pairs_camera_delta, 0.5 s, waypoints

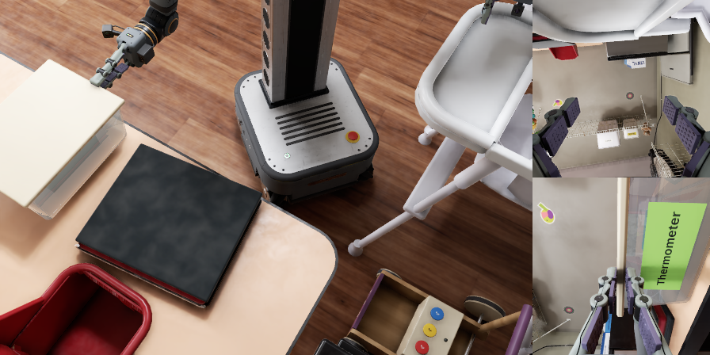R -373 -215 1104, -52 75 -40, 0 47 88, 11. L 524 -316 1042, -43 86 -28, 89 36 -28, 106. Camera 994, 0 -47 -88

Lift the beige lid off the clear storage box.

R: position x=+0 y=-7 z=-12 rotation rx=-0.1 ry=+0.0 rz=+0.0 grip=-11 | L: position x=+0 y=+0 z=+0
